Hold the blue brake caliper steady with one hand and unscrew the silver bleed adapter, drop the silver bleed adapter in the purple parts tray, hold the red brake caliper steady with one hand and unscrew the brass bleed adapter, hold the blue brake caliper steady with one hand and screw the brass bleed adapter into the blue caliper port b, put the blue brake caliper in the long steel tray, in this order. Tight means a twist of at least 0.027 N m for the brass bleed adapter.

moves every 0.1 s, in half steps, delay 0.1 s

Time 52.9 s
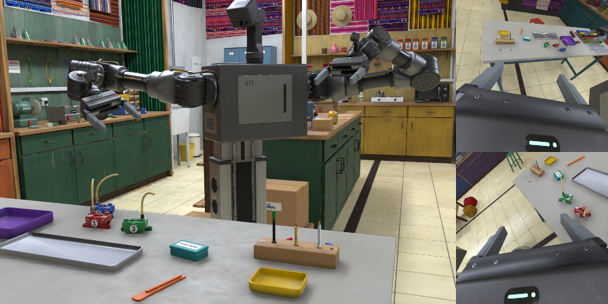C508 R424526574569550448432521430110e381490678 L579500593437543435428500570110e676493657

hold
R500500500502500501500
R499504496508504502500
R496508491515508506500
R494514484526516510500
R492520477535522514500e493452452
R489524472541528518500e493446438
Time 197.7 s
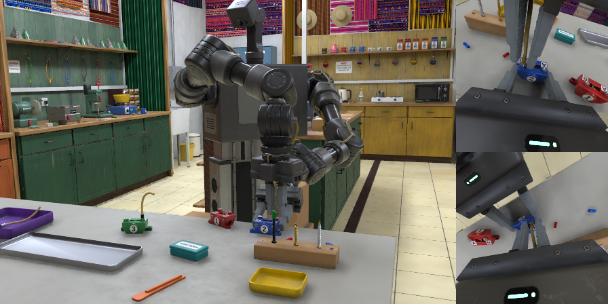C508 R525575503500600500579500439015e487484550 L521582504464540416408500540054e592552609

hold
hold
R500500500500508500500
R500500500500546500500
R500500500500590500500
R500500500500616500500
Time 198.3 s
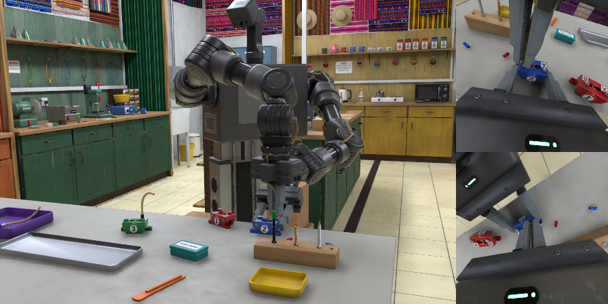C508 R525575503500600500572500431007e487485550 L521582504463540416408500540054e592552609

R500500500500618500500
R500500500500618500500
R500500500500618500500
R500500500500620500500e502510499
R499500502500620500500e500500500
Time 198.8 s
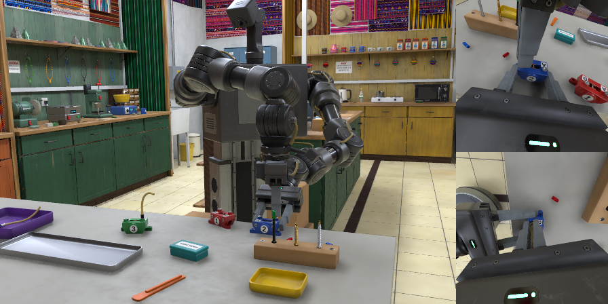C508 R525575503500600500478500402007e486491549 L521582504464540416408500540054e592552609

R499500502500622500500e502496501
R499500502500620500500e502498501
R500500500502618501500
R500500500502620501500e502502501
R502500501500620500500e502498501
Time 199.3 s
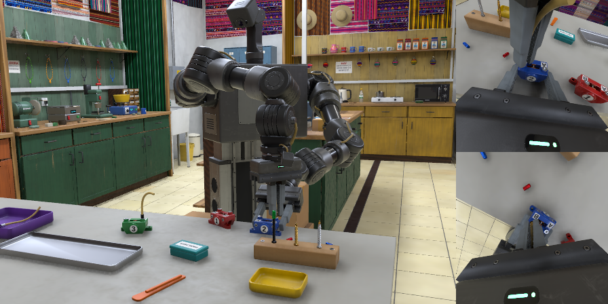C508 R525575503500600500405500470007e486491549 L521582504463540416408500540054e592552609

R501500502500620500500e502496501
R501500502500620500500e500500500
R499500502500620500500e500500500
R500500500500620500500e502498501
R500500500502620501500e504500501
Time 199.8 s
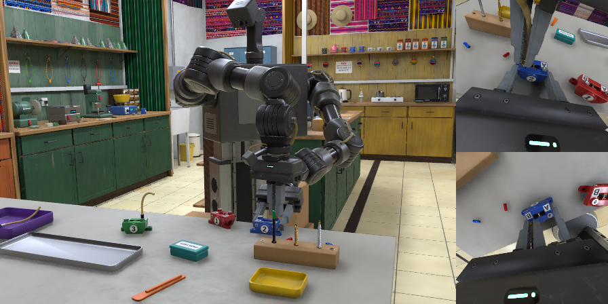C508 R525575503500600500426500567007e486491549 L521582504464540416408500540054e592552609

R500500500502620501500
R499500502500620500500e504504499
R502500501500622500500e502500501
R502500501500620500500e498496501
R500500500500620500500e502500501
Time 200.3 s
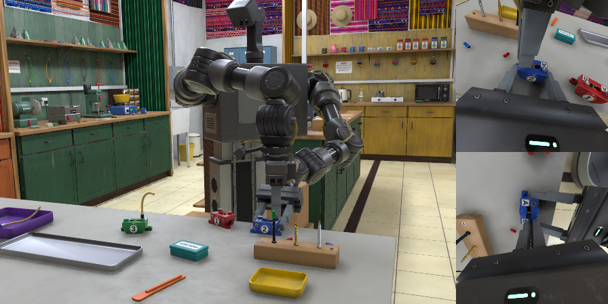C508 R525575503500600500521500598007e486491549 L521582504464540416408500540054e592552609

R500500500500620500500e500500500
R500500500500620500500e500500500
R500500500500610500500
R500500500500574500500
hold
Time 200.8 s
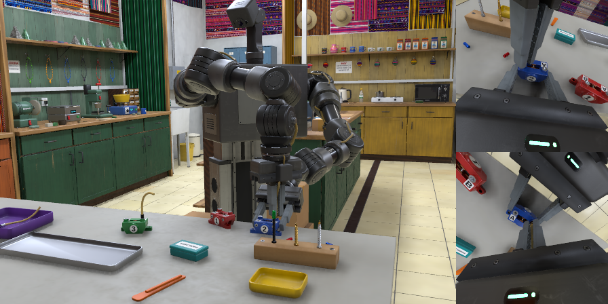C508 R525575503500600500594500533007e486492549 L521582504464540416408500540054e592552609

hold
hold
R500500500500500500514
R500500500500500500509
hold
hold
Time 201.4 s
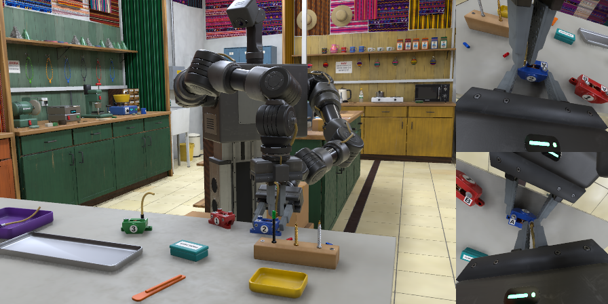C508 R525575503500600500598500519018e486493548 L521582504463540416408500540054e592552609

R500500500500476500500
R500500500500430500500e501482502
R502498501500394500500
R502498501500382500500
R499500502500380500500
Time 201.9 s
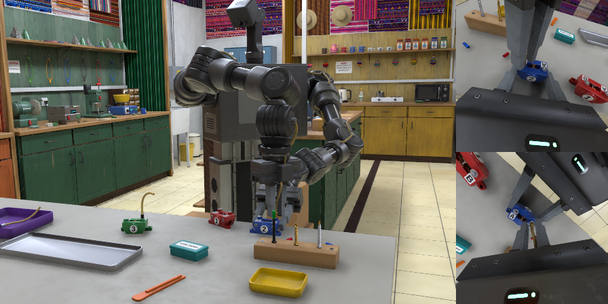C508 R525575503500600500583500556016e486490549 L521582504463540416408500540054e592552609

R500500500500380500500
R500500500500380500500e499492502
R500500500500380500500e500502500
R500500500500380500500e496504499
R500500500500380500500e500500500
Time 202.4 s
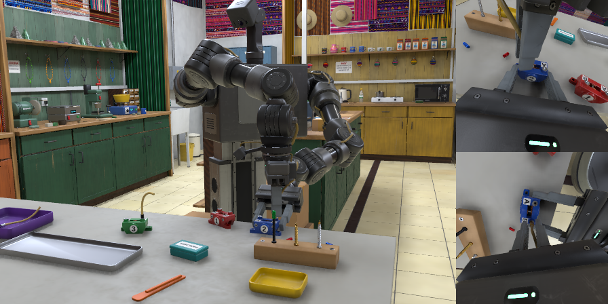C508 R525575503500600500493500600016e487487549 L521582504463540416408500540054e592552609

R500498500500378500500e500500500
R500500500500380500500e500500500
R500500500500382500500e500500500
R500500500500380500500e500500500
R502500501500380500500e500502500
